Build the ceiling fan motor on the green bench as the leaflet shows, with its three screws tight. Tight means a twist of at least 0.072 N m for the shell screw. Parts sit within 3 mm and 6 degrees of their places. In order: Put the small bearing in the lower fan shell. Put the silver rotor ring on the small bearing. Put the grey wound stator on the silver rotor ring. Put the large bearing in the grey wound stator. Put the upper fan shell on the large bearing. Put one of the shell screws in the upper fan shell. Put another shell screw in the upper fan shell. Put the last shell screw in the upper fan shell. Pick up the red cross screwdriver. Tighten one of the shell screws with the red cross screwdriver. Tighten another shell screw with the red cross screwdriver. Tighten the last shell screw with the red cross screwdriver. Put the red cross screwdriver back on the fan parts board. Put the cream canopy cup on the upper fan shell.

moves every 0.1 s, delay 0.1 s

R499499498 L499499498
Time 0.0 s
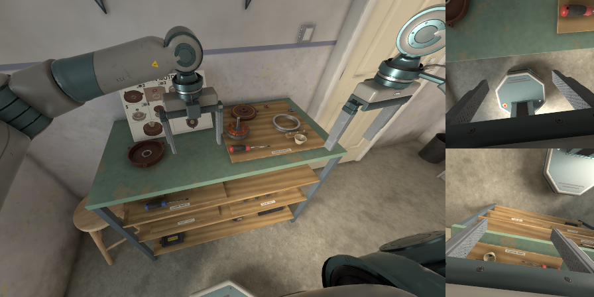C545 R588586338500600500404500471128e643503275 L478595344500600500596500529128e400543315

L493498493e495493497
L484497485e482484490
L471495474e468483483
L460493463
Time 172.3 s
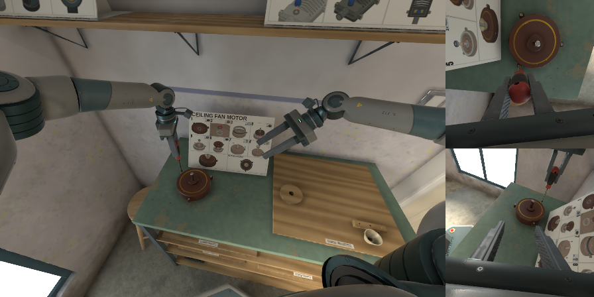C545 R533614359422562491488500599060e645559305 L447638379500600499505499400033e400541314

L496509499
L497509498500512500500
L498505498500533500500e502509502
L499504498500554500500e500510501
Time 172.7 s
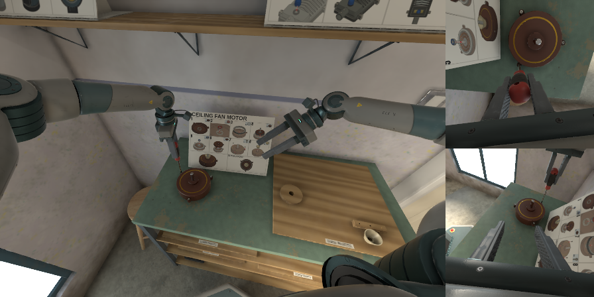C545 R533614359422562491488500599060e645559305 L446640380500600499503499400033e400543314

L499504498500566499500e499511501
L498504498500571499500
L498503498500572499500
L498503498500572499500
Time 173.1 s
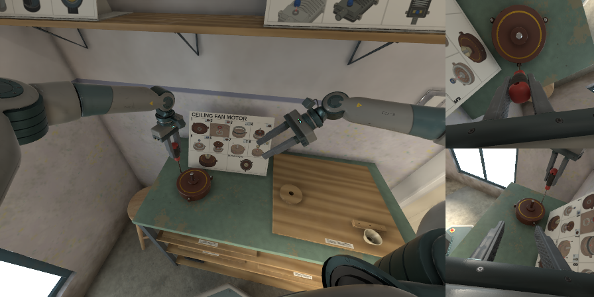C545 R533614359422562491488500599060e644559306 L446641380499600499441499419033e399545315

L498503498500572500500
L499503499500572500500
L499503499500572500500
L498503499500572499500
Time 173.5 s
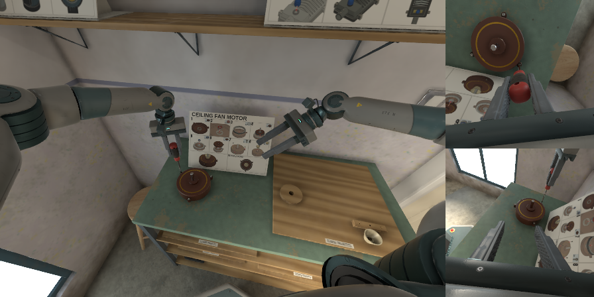C545 R533614359422562491488500599060e645559306 L446641380499600500401499487033e397548314

L498503499500573499500
L498503500500573499500
L499503500500573500500e502508501
L500503500500572500500
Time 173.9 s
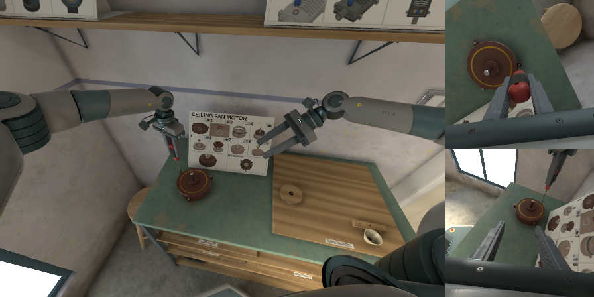C545 R533614359422562491488500599060e645559306 L445641380500600500422500563033e396551314

L500503500500572500500
L500503499500572500500
L500503499500572499500
L500503499500572499500
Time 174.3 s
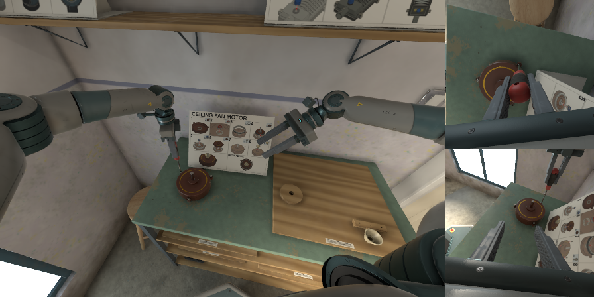C545 R533613359422562491488500599060e644559306 L445640380500600500493500600033e396552314

L500503499500572499500
L500503499500573500500e502508501
L501503499500573500500
L501503498500572500500
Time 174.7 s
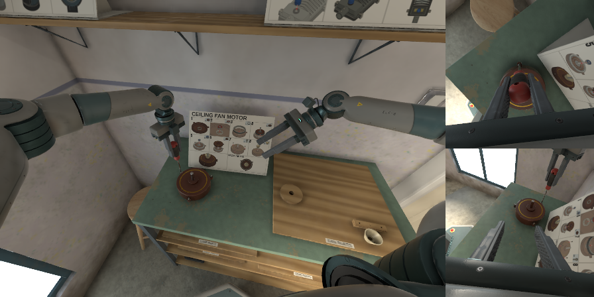C545 R533614359422562491488500599060e645559306 L446641381500600500575500567033e396555314

L501503498500572500500
L500501498500560499500
L500497498500539499500
L499495499500506499500
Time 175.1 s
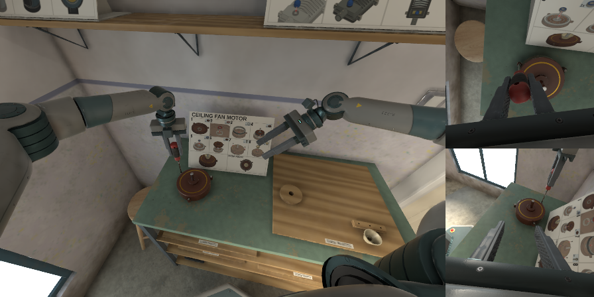C545 R533614359422562491488500599060e644559306 L446641380500600500600500504033e396556314

L499495499501472500500e503495501
L499495499501447500500e504492502
L499497498501435500500
L499498498500430500500
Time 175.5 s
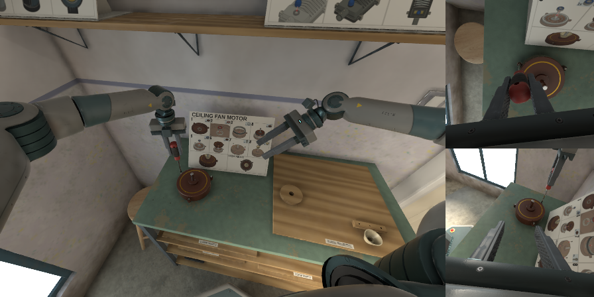C545 R533614359422562491488500599060e645559305 L446640380500600500598500518033e395555313

L498499498500429500500
L498499499500428500500
L498499498500428500500
L499498498500428500500
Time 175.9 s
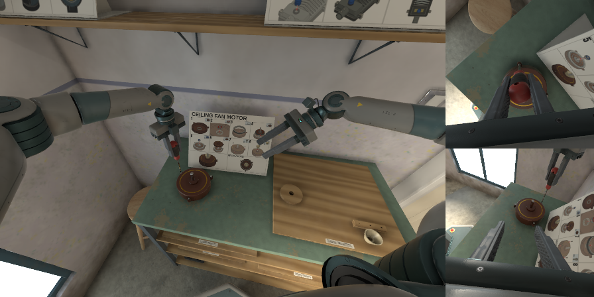C545 R533613359422562491488500599060e645559305 L446640380500600500556500583033e396552313

L499498498500429500500
L499498498501429500500e504495502
L499499497501429500500
L499499497501428500500
